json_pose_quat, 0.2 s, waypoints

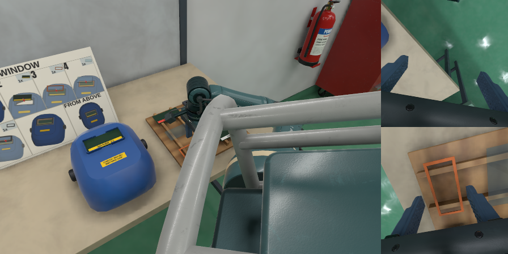R 269 -436 55, 1 -1 -100, 78 -63 1, 67. L 398 122 366, 0 0 -100, 0 100 0, 110. Base. Camera 124 83 646, 21 -68 -70, -95 -31 1
{"right": {"position": [0.269, -0.436, 0.055], "rotation": [0.006, 0.901, 0.433, 0.004], "gripper": 0.067}, "left": {"position": [0.398, 0.122, 0.366], "rotation": [0.000, -0.001, 1.000, 0.000], "gripper": 0.110}, "base": [0.000, 0.000, 0.000]}

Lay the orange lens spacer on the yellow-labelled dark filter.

{"right": {"position": [0.268, -0.440, 0.033], "rotation": [0.007, 0.901, 0.433, 0.005]}, "left": {"position": [0.399, 0.122, 0.366]}}
